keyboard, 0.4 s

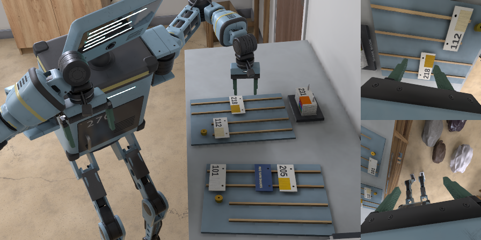R -310 725 944, 0 100 0, -83 0 -55, 110. L 174 969 1468, 1 100 -1, -99 1 10, 66. Base. Camera 1088, -5 59 80, 100 9 0

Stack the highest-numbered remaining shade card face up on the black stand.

B -5 -15 6.3
